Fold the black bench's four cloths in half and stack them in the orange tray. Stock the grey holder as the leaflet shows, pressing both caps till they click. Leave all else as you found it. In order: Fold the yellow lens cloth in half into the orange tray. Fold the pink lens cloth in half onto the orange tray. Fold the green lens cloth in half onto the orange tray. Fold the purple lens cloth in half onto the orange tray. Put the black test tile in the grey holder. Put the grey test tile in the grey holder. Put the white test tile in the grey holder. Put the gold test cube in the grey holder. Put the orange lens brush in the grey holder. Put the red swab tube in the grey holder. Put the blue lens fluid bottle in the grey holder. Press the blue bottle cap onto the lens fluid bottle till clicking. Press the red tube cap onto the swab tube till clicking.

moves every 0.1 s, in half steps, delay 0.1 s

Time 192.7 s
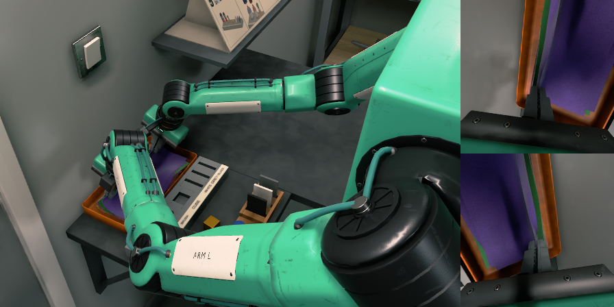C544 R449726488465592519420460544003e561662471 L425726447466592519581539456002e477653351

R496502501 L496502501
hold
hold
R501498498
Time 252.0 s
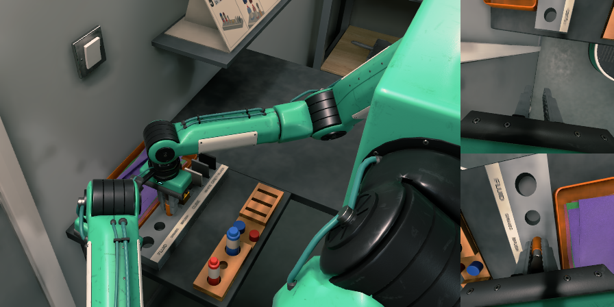C544 R464725434500600500412500547016e555668456 L440694377477596513584526453020e471659280

hold
R502498501
hold
hold
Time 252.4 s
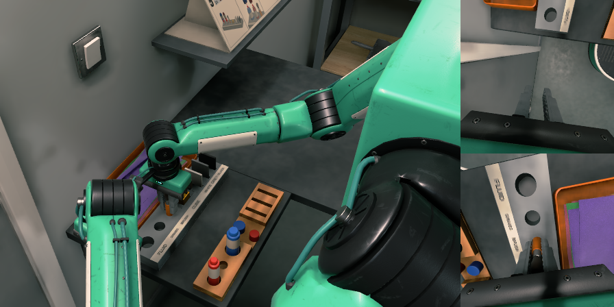C544 R464725434500600500412500547016e555668456 L440695377477596513584526453020e471659280

R502498501500502500510
R502498500500502500521
R502498500
R502492500
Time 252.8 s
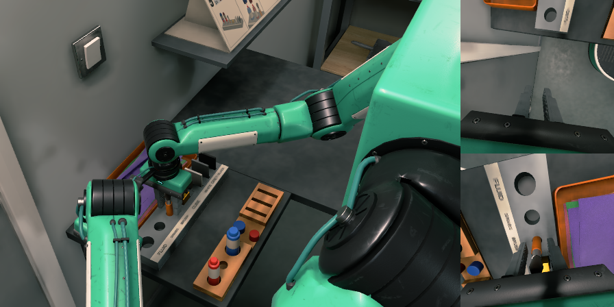C544 R464725434500600500412500548037e555668456 L440695377477596513584526453020e471659280

R502460500502500501500
R500426500
R500412498500500500500
R501422498
